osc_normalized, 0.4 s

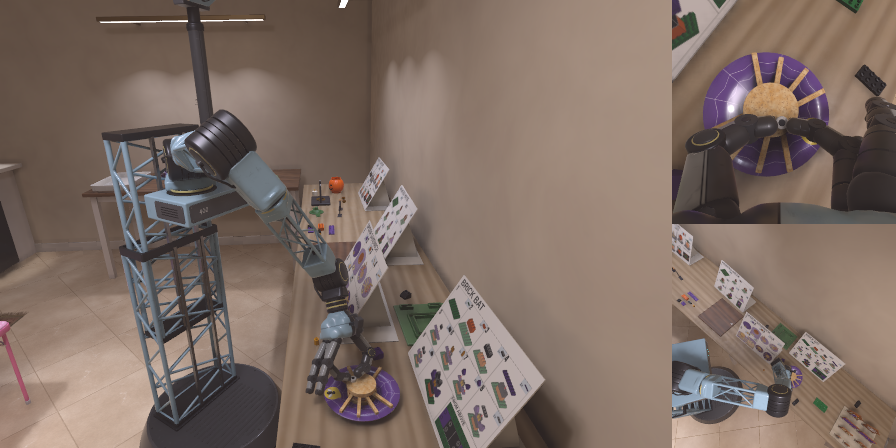R 736 -109 53, 45 -36 -82, -48 -87 11, 10, tips 0 -20 158, 30 110 168, 0 13 160, -30 110 168. Base. Camera 1153 -839 792, -50 80 -34, 85 53 -2

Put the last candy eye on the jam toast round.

[0.000, 0.000, 0.000, 0.000, 0.000, 0.000, 0.75, 0.000, -0.017, 0.000, 0.000, 0.057, -0.044, 0.000, 0.046, 0.000, 0.000, 0.052, -0.041, 0.000, 0.000, 0.000]
